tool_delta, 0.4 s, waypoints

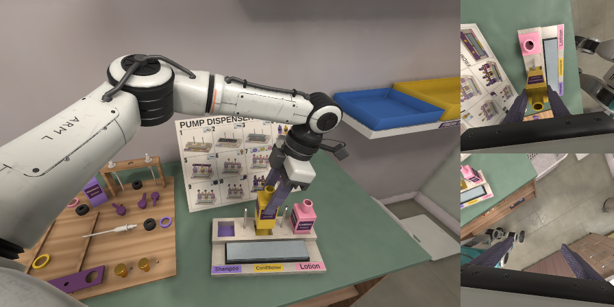R 470 190 -62, 0 100 0, 90 0 -44, 128. L 97 415 330, -26 97 -1, 4 0 -100, 47. Base. Head 26 38. Camera 577, 0 62 79, 100 0 0

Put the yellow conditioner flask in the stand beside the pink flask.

R500500500 L505500521500500501494 B500500500
